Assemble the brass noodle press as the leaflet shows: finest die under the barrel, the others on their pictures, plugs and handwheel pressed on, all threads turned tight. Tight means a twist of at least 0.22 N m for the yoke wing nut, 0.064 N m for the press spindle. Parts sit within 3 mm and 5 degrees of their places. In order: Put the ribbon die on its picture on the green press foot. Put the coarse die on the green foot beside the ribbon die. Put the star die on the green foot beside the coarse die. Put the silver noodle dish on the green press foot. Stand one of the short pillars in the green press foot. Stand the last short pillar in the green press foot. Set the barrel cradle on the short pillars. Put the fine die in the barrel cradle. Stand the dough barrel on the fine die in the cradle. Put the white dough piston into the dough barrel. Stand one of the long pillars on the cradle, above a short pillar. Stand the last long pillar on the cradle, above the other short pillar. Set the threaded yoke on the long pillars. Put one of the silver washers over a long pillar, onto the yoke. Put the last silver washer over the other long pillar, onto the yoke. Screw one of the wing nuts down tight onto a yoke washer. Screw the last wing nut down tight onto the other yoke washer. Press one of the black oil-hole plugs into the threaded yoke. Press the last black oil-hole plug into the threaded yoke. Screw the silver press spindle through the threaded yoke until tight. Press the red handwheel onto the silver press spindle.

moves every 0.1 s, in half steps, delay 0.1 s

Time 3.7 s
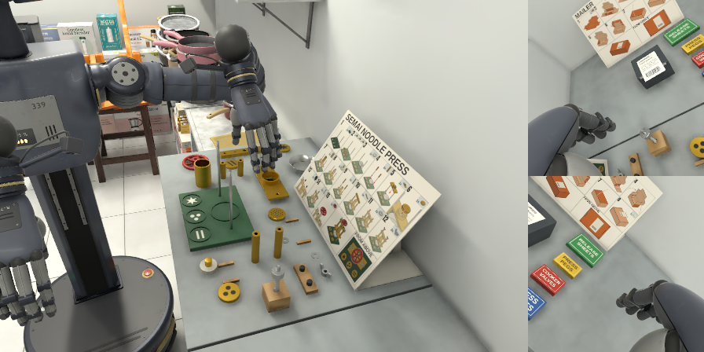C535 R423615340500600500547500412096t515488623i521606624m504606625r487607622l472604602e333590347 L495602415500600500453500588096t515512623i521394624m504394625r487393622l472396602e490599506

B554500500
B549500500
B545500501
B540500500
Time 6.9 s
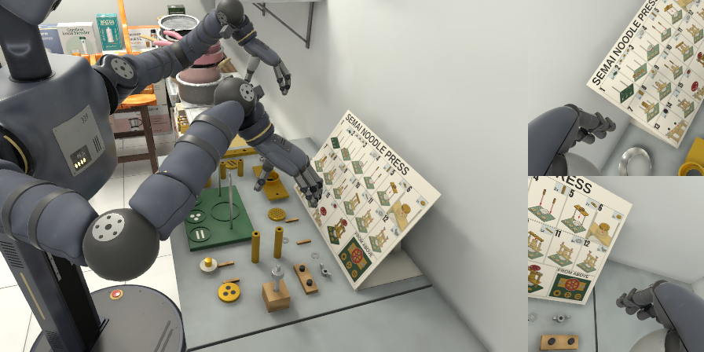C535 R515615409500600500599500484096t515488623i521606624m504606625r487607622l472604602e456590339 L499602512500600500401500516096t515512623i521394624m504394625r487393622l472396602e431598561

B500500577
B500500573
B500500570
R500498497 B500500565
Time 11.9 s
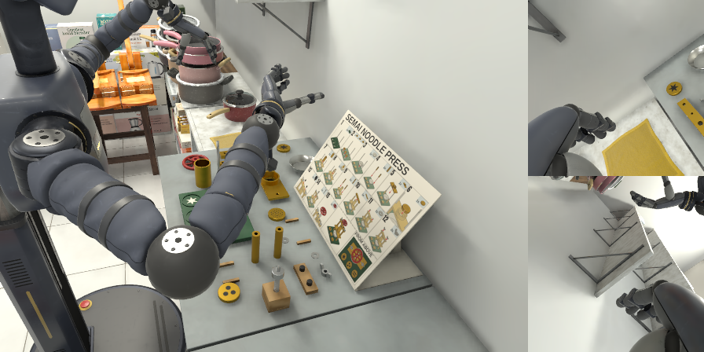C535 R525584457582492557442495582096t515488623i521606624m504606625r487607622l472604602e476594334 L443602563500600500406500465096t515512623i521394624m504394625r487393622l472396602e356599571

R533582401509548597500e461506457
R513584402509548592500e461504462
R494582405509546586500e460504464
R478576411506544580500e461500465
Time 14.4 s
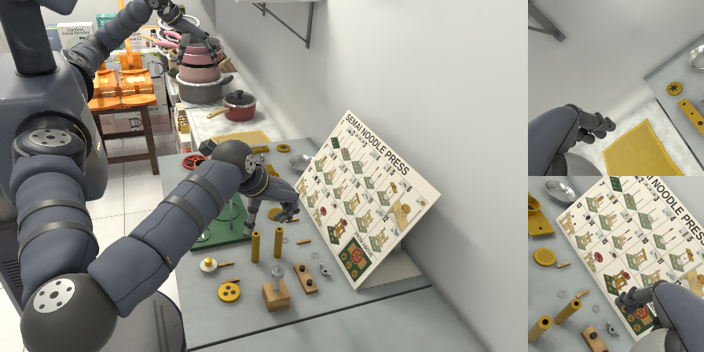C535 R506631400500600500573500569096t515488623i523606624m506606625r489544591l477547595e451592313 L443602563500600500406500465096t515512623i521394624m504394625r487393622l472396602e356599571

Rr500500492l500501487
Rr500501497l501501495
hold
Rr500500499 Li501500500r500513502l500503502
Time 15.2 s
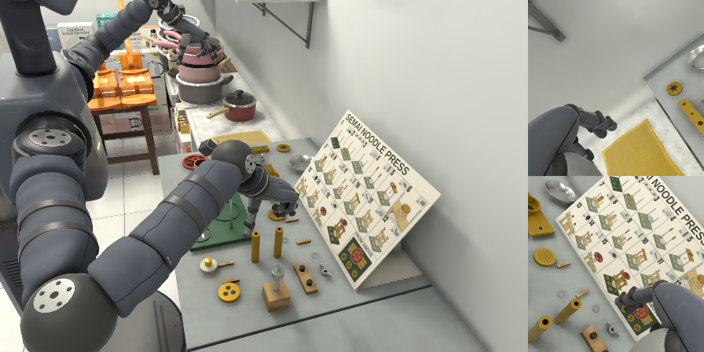C535 R506631400500600500573500569096t515488623i523606624m506606625r490540566l479539560e451592313 L443602563500600500406500465096t515512623i523395624m505394625r488451601l476441604e356599571

Ll501507468
Ll500499487
Rt500502501i500497501m500498500 Lt500499501i500503501m500502500r500499495l501499495
R497506497500490500500t500510501i500487501m500490500 L508512491500502500500t500490501i500513501m500510500
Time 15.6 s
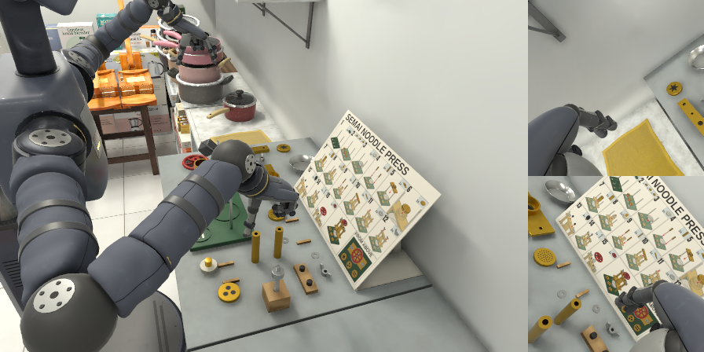C535 R506631400500600500573500569096t515488623i523605624m506606625r490540566l479539560e451592313 L443602563500600500406500465096t515512623i523395624m506394625r490461570l478461562e356599571

R491514495500476500500t500511501i500486501m500488500 L519530476500506500500t500488501i500514501m500512500
R485522492500458500500t500513501i501489500m500488500 L535550459500510500500t500485501i501511500m500512500
R481530491500444500500t500512500i501497500m500488500 L545566447500512500500t500488500i501503500m500512500r500500499
R480534490501436501500t500505500i500496500m500495500 L553580438500514500500t500494500i500504500m500505500
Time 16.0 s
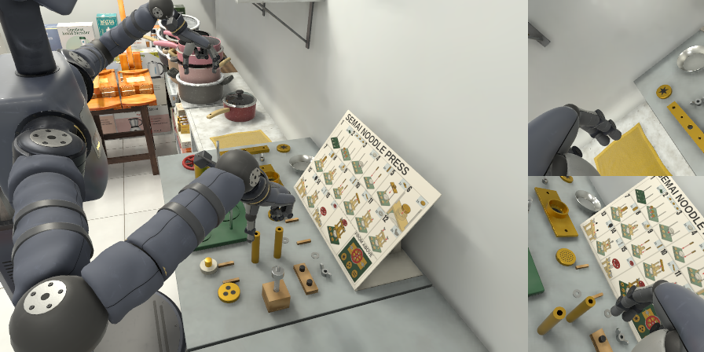C535 R504634399500600500555500583075t515502625i524590626m506592625r490540566l479539560e449592312 L449610557500600500405500470074t515497624i524410626m506408625r490460567l479461560e359602571

R478536488501432501500t500504500i500496500m500495500 L556586432500514500500t500497500i500504500m500505500
R478536488500430500500t500502500 L557586430500516500500
R478536488500430500500t500504500i500499500l500500499 L557584430500516500500t500496500i499500500
R478536488500430500500t500499500 L557586430499514499500t499500500i500500499
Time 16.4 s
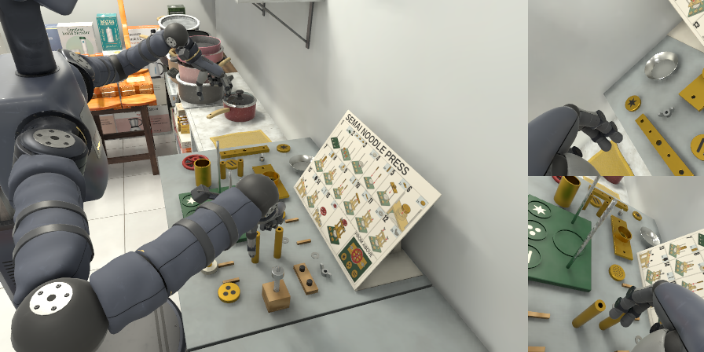C535 R499642396500600500508500600064t515507625i524586626m506586625r490540566l479539560e449593312 L461628542499600500402499481064t515492624i524414626m506414625r490460566l479461560e371614569

R478536488500430500500t500505500i500497500m500497500 L556586432499514499500t500496500i500502500m500502500l500500499
R477536490500430500500t499500500i500499500m500499500 L552584436501514499500t500501500i500501500m501500500
R477536490500430500500 L547578445501514499500i500501500
R477536490500430500500t500498500m500501500 L529568464m500499500
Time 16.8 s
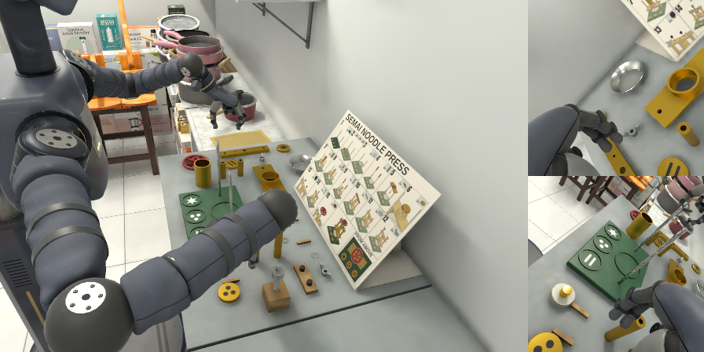C535 R494650394500600500458500591060t515510625i524585626m506584625r490540566l479539559e454597315 L472646528499600500400499491061t515490624i523415625m506415625r490460566l479461559e382627564

R477536490500432500500 L511554485l500500501
R475534489499432499500 L501532499
R475536489499432499500 L499512501
R480538490499432501500
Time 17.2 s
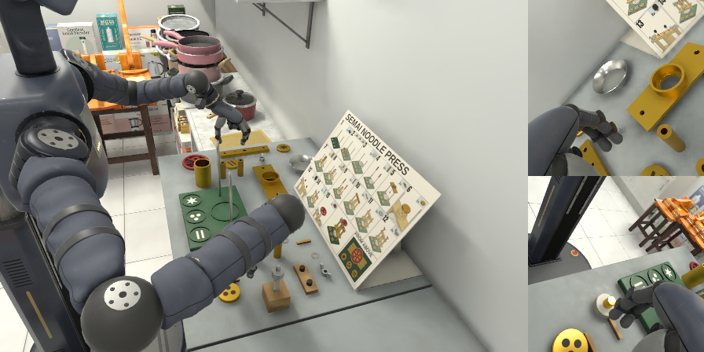C535 R489658391500600500419500558062t515508625i524585626m506585625r490540566l479539559e461602320 L475656525500600500400500493062t515492624i523415625m506415625r490460566l479461560e384633560

R480540490499436501500 L500500500500502500500
R485544492500454500500
R490548496500476500500
R496536499499492499500
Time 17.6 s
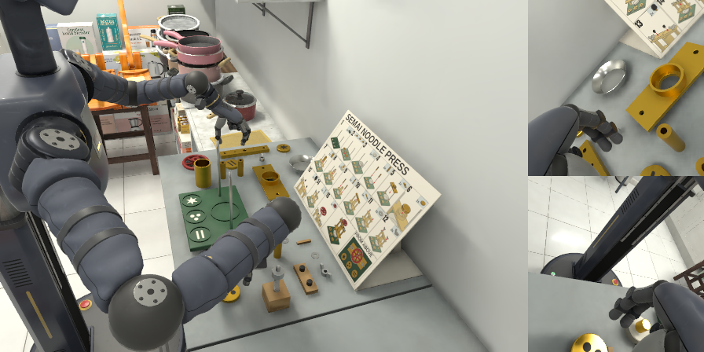C535 R486667390500600500402500522062t515508625i524585626m506585625r490540566l479539559e466607325 L475656525500600500400500494062t515492624i523415625m506415625r490460566l479461560e384633560

R499516499499498499500
hold
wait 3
R501498501
hold
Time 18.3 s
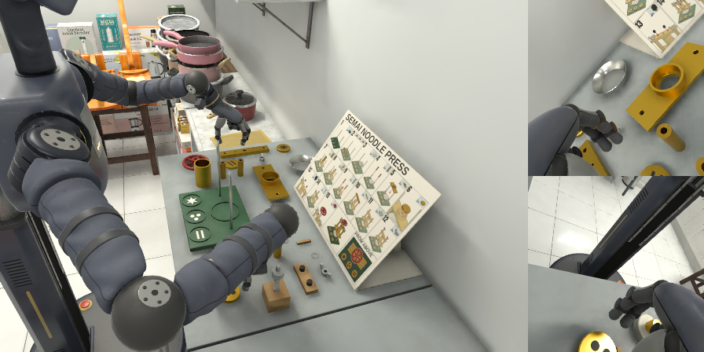C535 R485670389500600500402500520062t515508625i524585626m506585625r490540566l479539559e466609326 L475656525500600500400500494062t515492624i523415625m506415625r490460566l479461560e384633560

hold
L500520500
L500540500
L500552500
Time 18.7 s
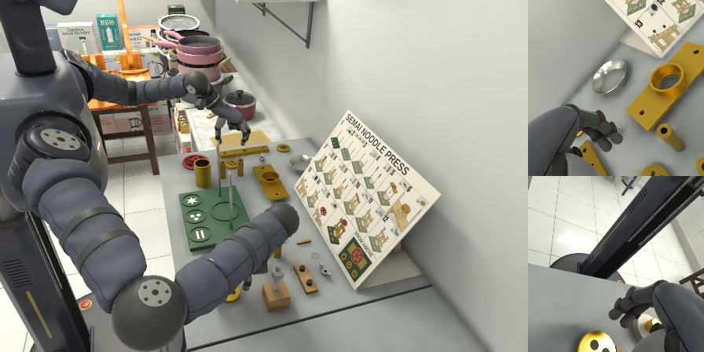C535 R486670389500600500402500520062t515508625i524585626m506585625r490540566l479539559e466609326 L475657525500600500400500494062t515492624i523415625m506415625r490460566l479461560e383633560

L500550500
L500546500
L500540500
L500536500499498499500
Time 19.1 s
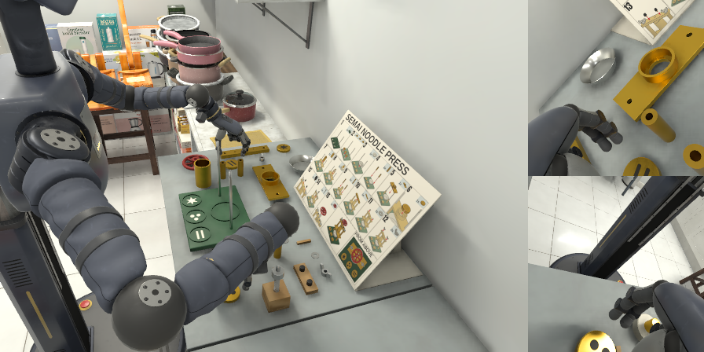C535 R485670390500600500402500520062t515508625i524585626m506585625r490540566l479539559e466609326 L475668525500600500400500494062t515492624i523415625m506415625r490460566l479461560e380637558

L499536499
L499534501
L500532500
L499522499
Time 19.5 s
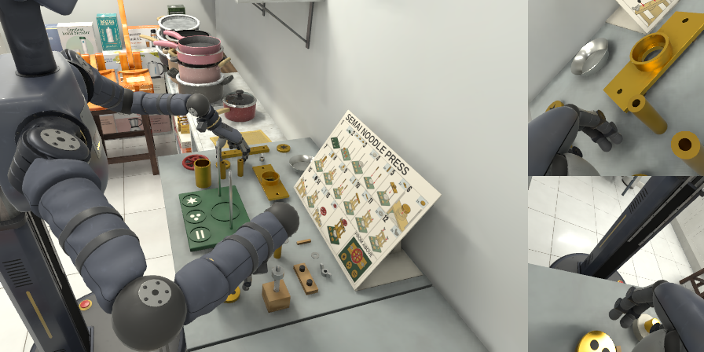C535 R485670390500600500402500520062t515508625i524585626m506585625r490540566l479539559e466609326 L475675525500600499400500493062t515492624i523415625m506415625r490460566l479461560e378639557

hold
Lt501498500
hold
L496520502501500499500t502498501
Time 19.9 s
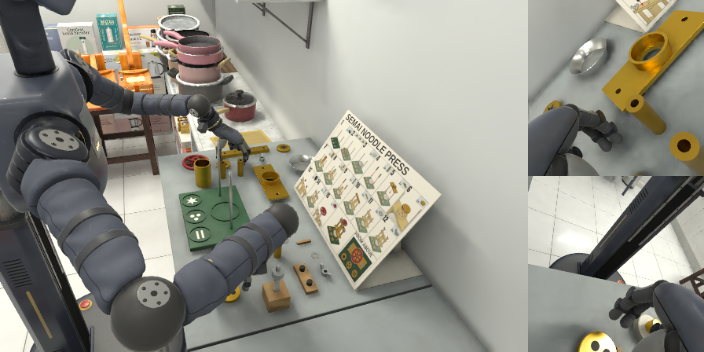C535 R485670389500600500402500520062t515508625i524585626m506585625r490540566l479539559e466609326 L476676525499600499400499494063t514493624i523415625m506415625r490460566l479461560e379639557

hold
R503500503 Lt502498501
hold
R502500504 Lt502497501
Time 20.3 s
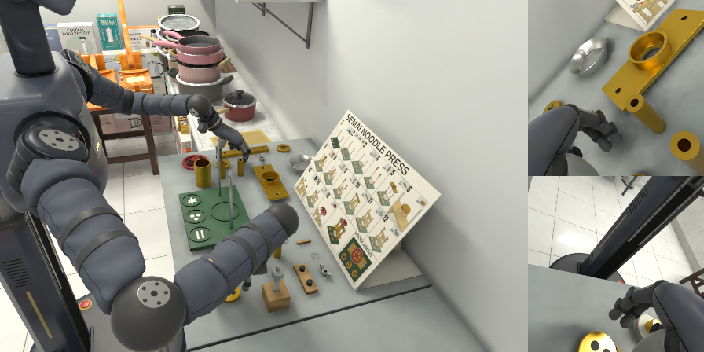C535 R485670389500600500402500520062t515508625i524585626m506585625r490540566l479539559e466609327 L475676525499600500400499494063t515493624i523415625m506415625r490460566l479461560e379639557

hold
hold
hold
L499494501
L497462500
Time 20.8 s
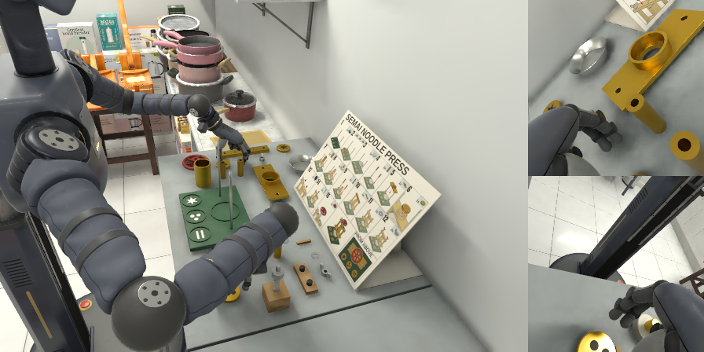C535 R485670390500600500402500520062t515508625i524585626m506585625r490540566l479539559e466609327 L475675525499600500400499494062t515492625i523415625m506415625r490460566l479461560e379639557

L500416500500504494500
L496392499500512497500t499501499
L487410499501534499500t499502499
L480444498500554500500
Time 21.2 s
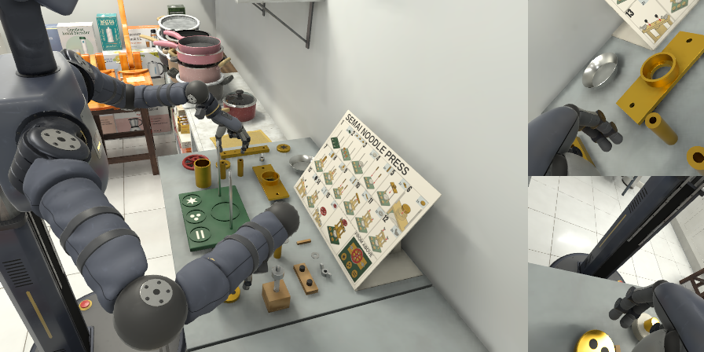C535 R486670390500600500402500520062t515508625i524585626m506585625r490540566l479539559e466609327 L475661525500600500400500498060t516490625i523415625m506415625r490460566l479461560e381635560

L479468500500564500500
L479478500500568500500
L479486497500566500500
L481494497499558501500
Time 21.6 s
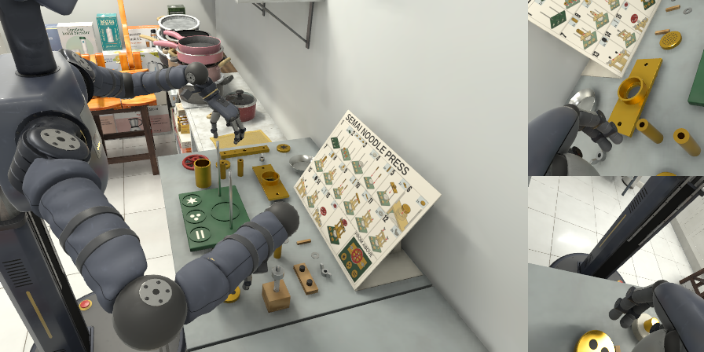C535 R486670390500600500402500520062t515508625i524585626m506585625r490540566l479539559e466609327 L470652525500600501409500541062t515492624i524415625m506415625r490460566l479461560e379627564

L489516498499538501500
L496532499500518500500
L497526500500506500500
L499510501
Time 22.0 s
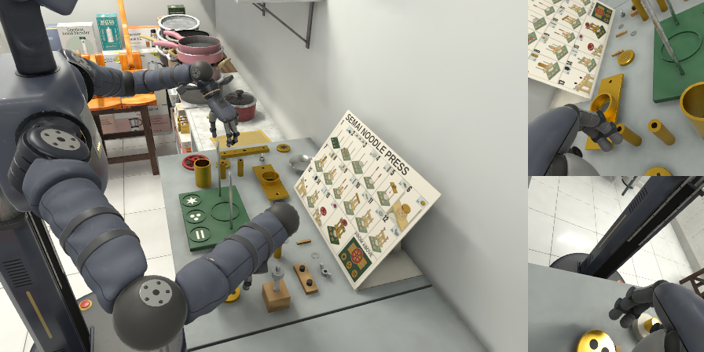C535 R486670390500600500402500520062t515508625i524585626m506585625r490540566l479539559e466609327 L468654524500600500425500566062t515492624i524415625m506415625r490460566l479461560e379626564

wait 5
R499500499
hold
hold
hold
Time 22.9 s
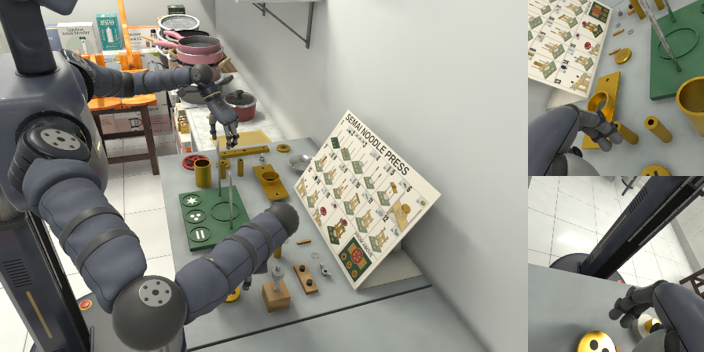C535 R485670390500600500402500520062t515508625i524585626m506585625r490540566l479539559e466609326 L468656524500600500425500566062t515492624i524415625m506415625r490460566l479461560e378627564

L499520499
L500540497
L501552499499502501500
L500552500
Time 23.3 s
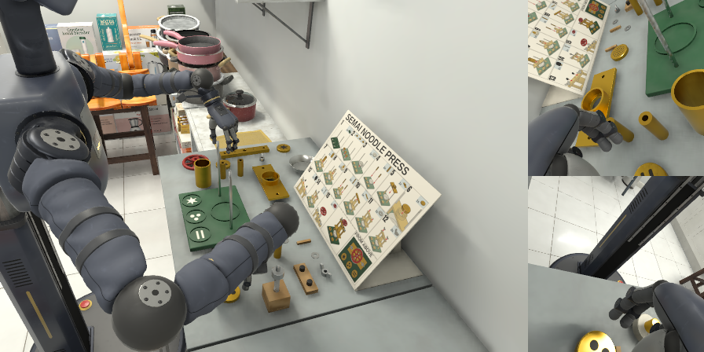C535 R485670390500600500402500520062t515508625i524585626m506585625r490540566l479539559e466609326 L468661524500600500425500566062t515492624i524415625m506415625r490460566l479461560e377628564

L499546501
L500540500
L500538500
L500538500
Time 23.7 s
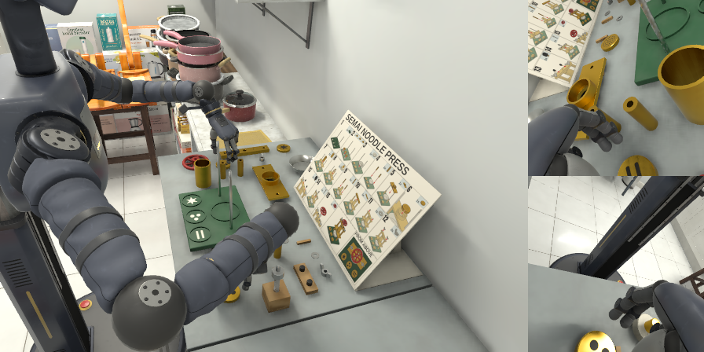C535 R485670390500600500402500520062t515508625i524585626m506585625r490540566l479539559e466609326 L468671524499600500426500567062t515492624i524415625m506415625r490460566l479461560e376631562

L500534500
L499530499
L499518499
hold
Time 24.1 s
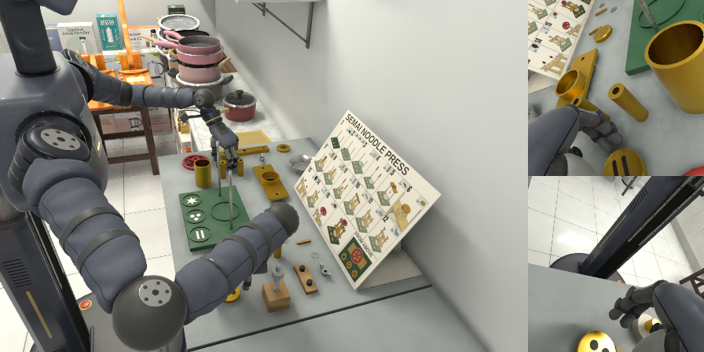C535 R485670390500600500402500520062t515508625i524585626m506585625r490540566l479539559e466609326 L468678524499600500426500567062t515492624i524415625m506415625r490460566l479461560e375634561

hold
L499502501500500500500t500494500i500506500m500505500
hold
Li500505500
L500502500t500495500i500505500m500505500
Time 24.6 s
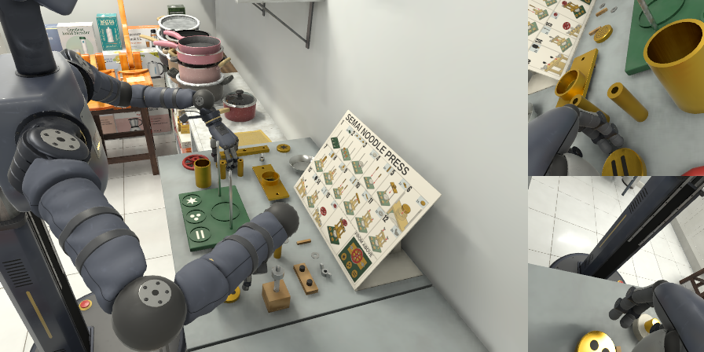C535 R485670390500600500402500520062t515508625i524585626m506585625r490540566l479539559e466609326 L468678524500600499425500567055t515489624i524420625m506418625r490460566l479461560e375634561

Li500505500m500505500
Lt500495500i500505500
Li500499500m500504500
Lt499500500i500499500m500504500
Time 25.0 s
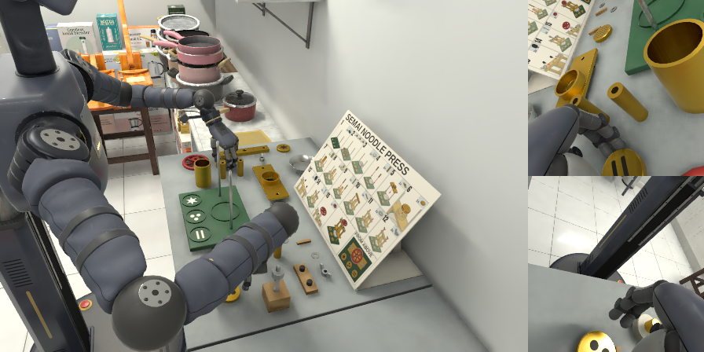C535 R485670390500600500402500520062t515508625i524585626m506585625r490540566l479539559e466609326 L468678524500600500425500567047t515486624i524424625m506424625r490460566l479461560e375634561

Lt500497500i500502500m500501500
Lt500489499i500506499m500504499r500500498l500500498
Lt501481497i499509499m500507498r500500497l501500497
Lt501479496i499509498m500509497r500500497
L500490500t501479496i499510498m500510497r500500497l501499497
L500466500i499511498r500500497
L501432501500502500500r500500497l500500498
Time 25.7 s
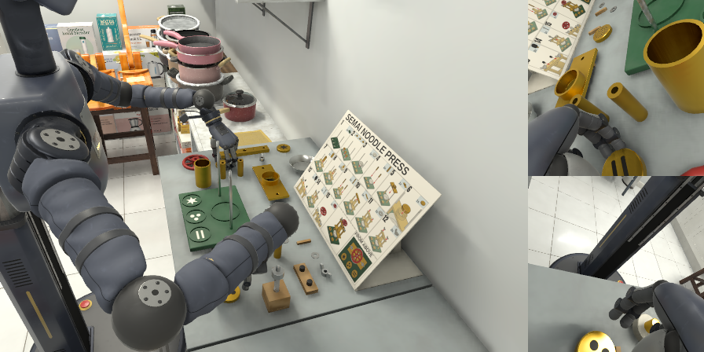C535 R485670390500600500402500520062t515508625i524585626m506585625r490540566l479539559e466609326 L468677524499600500426500567043t515484624i524426625m506425625r490460563l479460557e375634561

L500402500500504500500r500500497l500500498
L495388488500508500500
L487386470500510500500t502479496r500499497l500499498
L473410441500510500500
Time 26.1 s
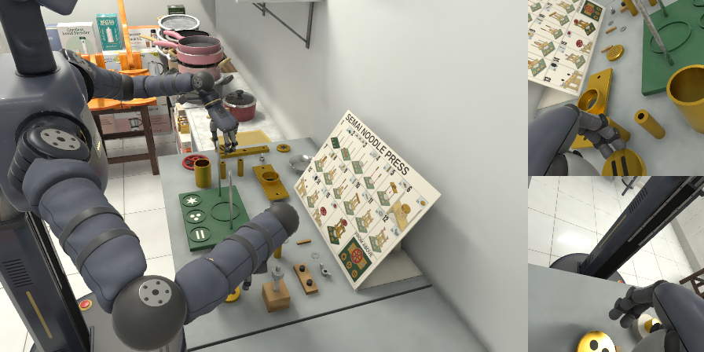C535 R485670390500600500402500520062t515508625i524585626m506585625r490540566l479539559e466609326 L467659523500600500428500569043t515484624i524426625m506425625r490460559l479460554e378628564

L460446410500510500500
L452478389499512501500r500499499l500499498
L450492382499512501500
L450500382500512500500
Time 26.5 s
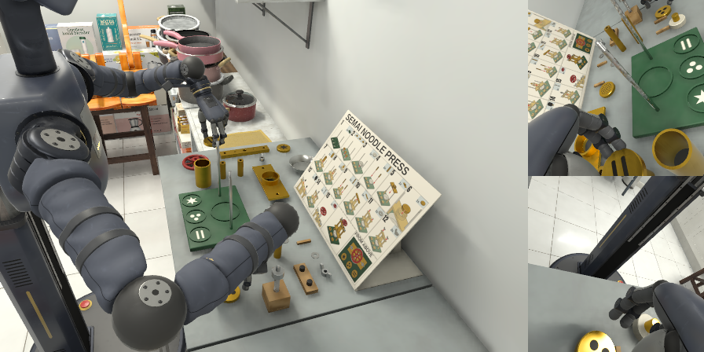C535 R485670390500600500402500520062t515508625i524585626m506585625r490540566l479539559e466609326 L460646506500600500433500575043t515484624i524426625m506425625r490459557l478459552e383627564

L450500382500512500500r499499499
L457506381497512500500
L472514378497512500500
L491526379500512500500
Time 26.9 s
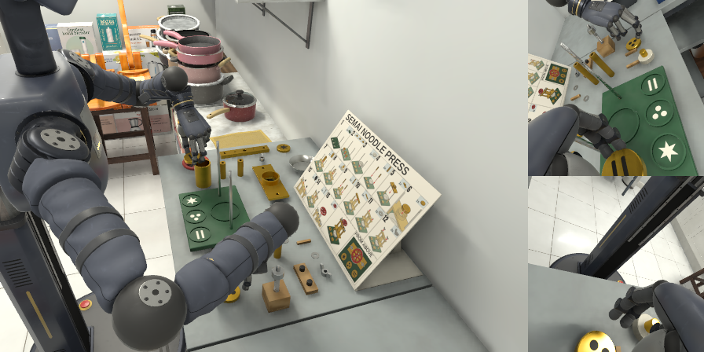C535 R485670390500600500402500520062t515508625i524585626m506585625r490540566l479539559e466609326 L450646480500600500440500580043t515484624i524426625m506425625r490458556l478458551e394633557

L511538383500512500500
L530550389500512500500
L543556396500512500500
R500500500 L547558403499512499500
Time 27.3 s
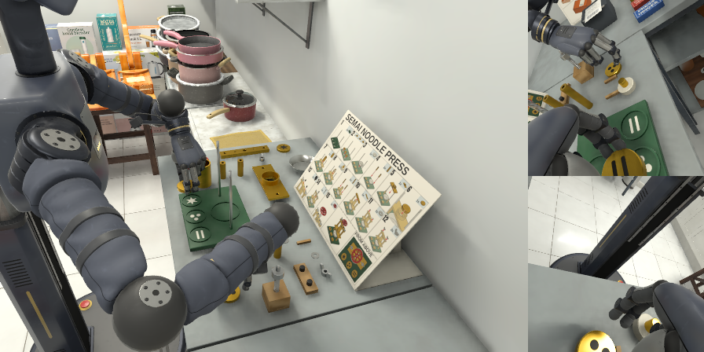C535 R485670390500600500402500520062t515508625i524585626m506585625r490540566l479539559e466609326 L451655455500600500448500585043t515484624i524426625m506425625r490458556l478458551e411643540

L546554410499510499500
L536550430499508499500
L522544461
L511532485499502499500
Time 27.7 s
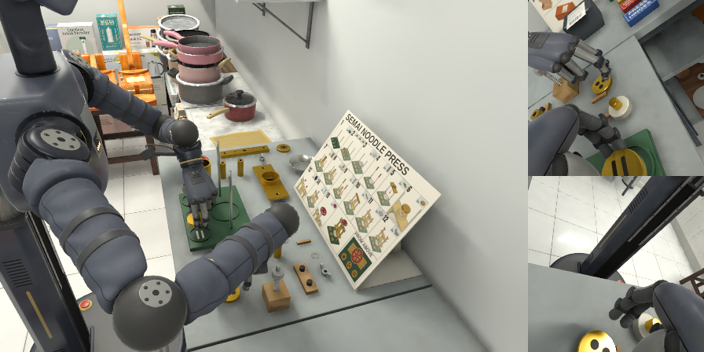C535 R486670389500600500402500520062t515508625i524585626m506585625r490540566l479539559e466609327 L460666436499600500454499589043t515484624i524426625m506425625r490458556l478458551e420648524

L503514497
hold
hold
hold
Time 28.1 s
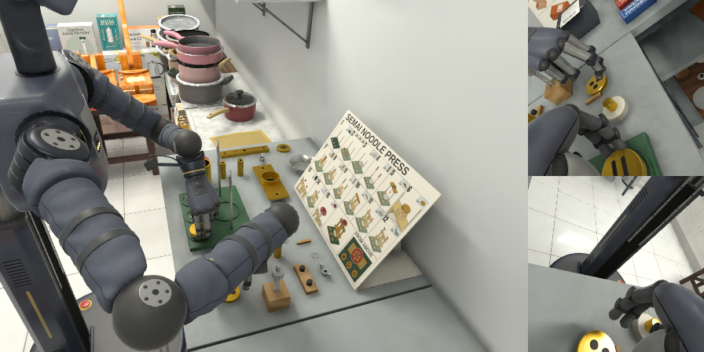C535 R485670390500600500402500520062t515508625i524585626m506585625r490540566l479539559e466609327 L461671434500600500455500589043t515484624i524426625m506425625r490458556l478458551e419649523

hold
hold
L500498503t503479496m500510498r500499500
hold
hold
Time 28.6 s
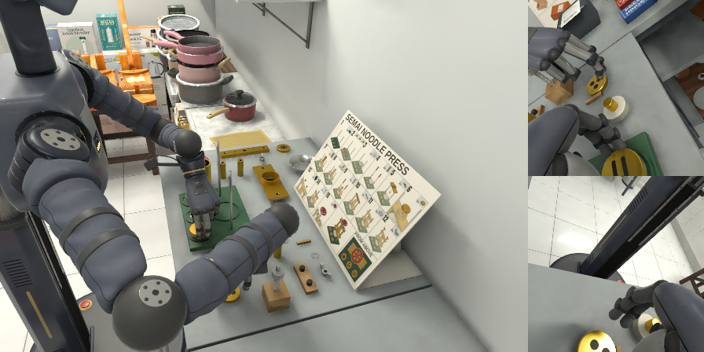C535 R485670390500600500402500520062t515508625i524585626m506585625r490540566l479539559e466609327 L462670434500600500455500589043t515484624i524426625m506425625r490458556l478458551e419649523

L500498500
hold
R499508501 L501502499
R499524501 L500508497500502500500
R499536501501500501500 L500512497
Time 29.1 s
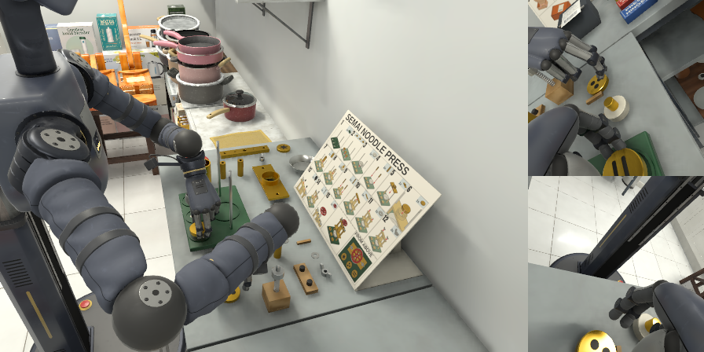C535 R485671390500600500402500520062t515508625i524585626m506585625r490540566l479539559e466609327 L462671434500600500455500589043t517484624i524426625m506426625r490457556l478458551e419649523

R500536500e503508505 L501512499500502500500
R500526500e504500504 L501508499
Re501500501 L500504500
hold
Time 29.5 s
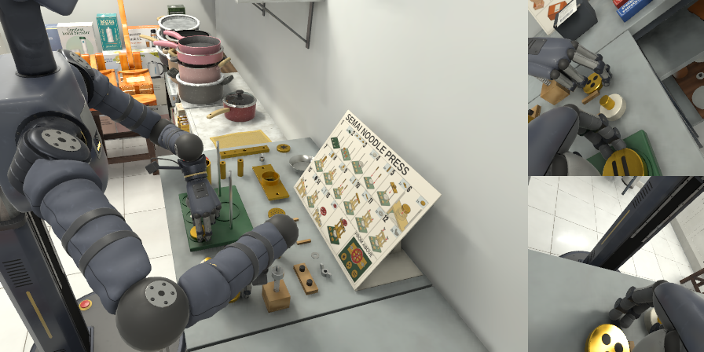C535 R485678390499600500402499520062t515508625i524585626m506585625r490540566l479539559e467610328 L462673433500600500456500590043t517484624i524426625m506426625r490457556l478458551e419650523

Rm500501500
Lt500479496
Rt500505500i500496500m500495500 Lt500489499i499505500m500505499
Lt501500500i500500501m500500501
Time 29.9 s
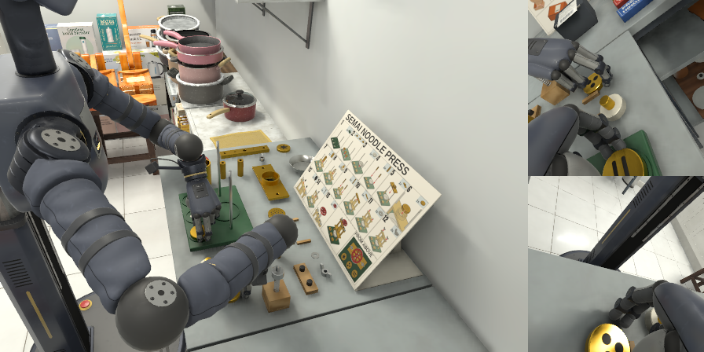C535 R485678390500600500402500520062t515508625i524585626m506585625r490540566l479539559e467611328 L462673433500600500456500590043t516484624i524426625m506426625r490457556l478458551e419650523

Ri500496500 Lt500501500i500498500m500498500
Rt500504500i500495500m500495500 Lt500502500i500497499m500497500
Rt500504500m500495500 Lt500503500i500496499m500495500
Rt500504500i500495500m500495500 L500502500t499507500i500492500m500489501r500501502l500501501
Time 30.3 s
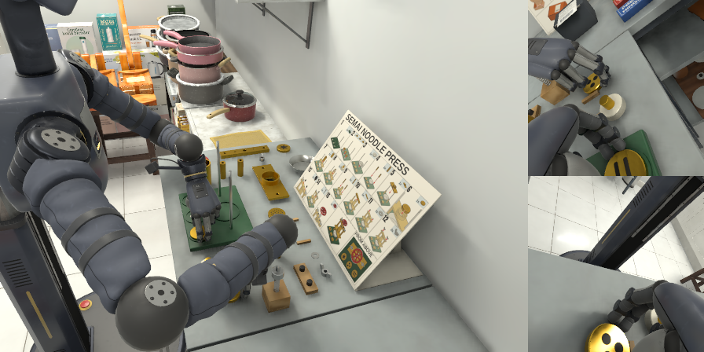C535 R485678390500600500402500520053t515511625i524580626m506578625r490540566l479539559e467611328 L462673433500600500456500590048t517487624i524424625m506425625r490457556l478458551e419650523

Rt500504500i500495500m500498500 Lt499505500i500492501m500487501r500502504l501503503
Rt500505500i500495500m500501500 Lm500493500r500501503l501502505
Ri500494500 Lt499500500i500498500m500499500r500501506
Rt499500500i500494500 Ll500500502
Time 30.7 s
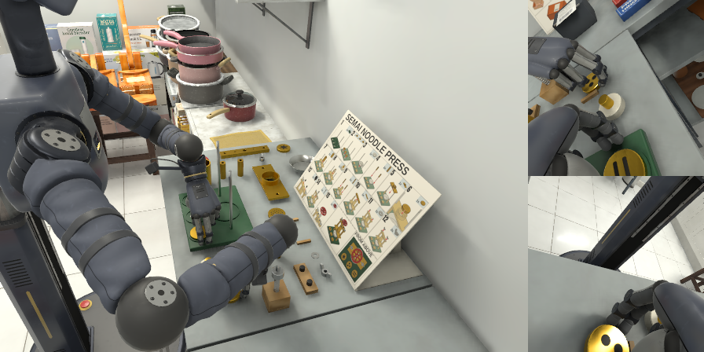C535 R485678390500600500402500520048t515513625i524576626m506576625r490540566l479539559e467611328 L462673433500600500456500590063t516492624i524415626m506413625r490459560l479461555e419650523

Rt500504499i500497499m500498499 Lr500501505l500499503
Rt500512499i499494499m500494499r500500498l500500499 Lr500500502
Rt501520497i499491498m500491498r500500497l500500497 Lr500500502l500500502
Rt502522496i499490498m500491498r500500497l501500497
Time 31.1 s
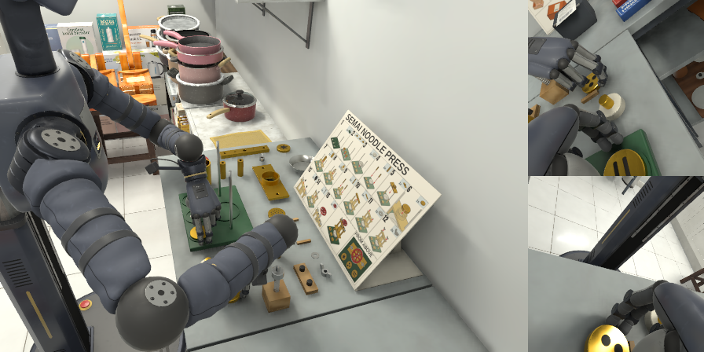C535 R485678390500600500402500520045t515515624i524574625m506575625r490540565l479539559e467611328 L462673433500600500456500590062t515492624i524415625m506414626r490460565l478460558e419650523

Rt502522496i499489498m500491498r500500497 L500484500l500500501
Ri498488498m500490498r500500497l501501498 L500458500500498500500l501500501
Rr500500497l500500498 L500424500500494500500
Rr500500497l500500498 L500392500500490500500
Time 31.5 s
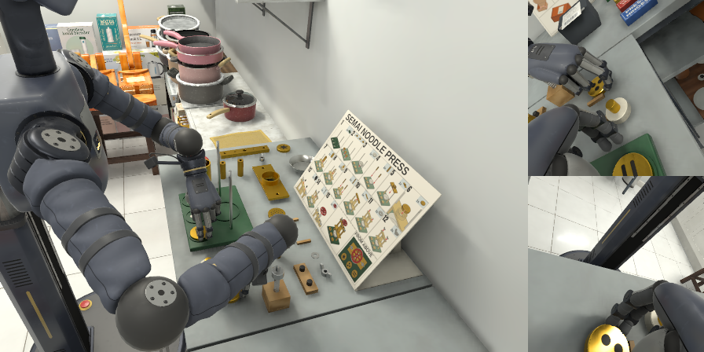C535 R485678390500600500402500520043t515516624i524574625m506574625r490540561l479540555e467611328 L462667434500600500455500589062t515492624i524415625m506414626r490460566l479460559e420649523

R500490500500502500500i499489498r500500497l500500498 L500374500500488500500
R500468500 L500366500500488500500e570428482
R495444509500510500500r499501498l500501498 L505366510501486501500e574388513
R483426522500524500500 L511370526501482501500e563364538
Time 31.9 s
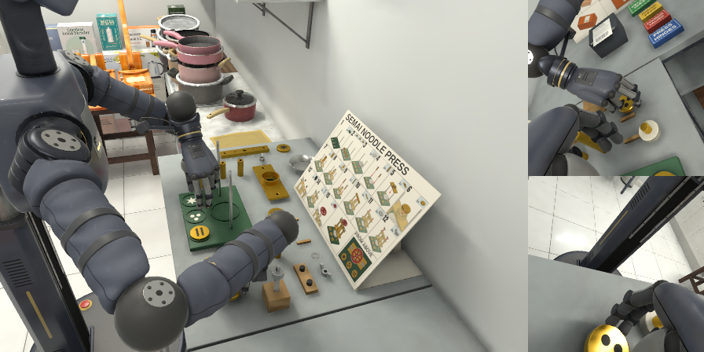C535 R485673390500600500402500521043t515515624i524574626m506574625r491540558l479540553e467610327 L462640434500600499448501585062t515492624i524415625m506414626r490460566l479460559e432638520

R464436549500536500500 L524394557500478500500e527384557
R443468578500542500500r500502499l500501499 L539428591499476501500e489430569
R434490597500544500500 L550462615499476501500
R430500601500544500500 L555486625500478500500
